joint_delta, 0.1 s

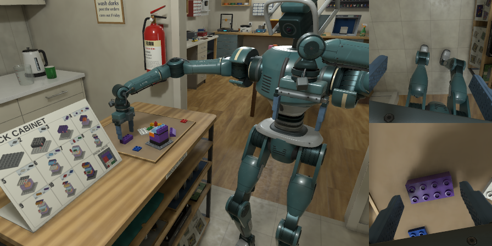R joints 83 68 -99 55 -84 76 63, 465 -594 51, 0 0 -100, -97 -24 0, 76. L joints 118 40 -93 108 -65 98 -110, 392 140 302, 0 0 -100, 0 -100 0, 110. Torso joints 430. Base. Camera 1107 321 613, -69 -58 -43, -64 77 -1

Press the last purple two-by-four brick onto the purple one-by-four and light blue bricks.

R480491500488507481495500 B500500500
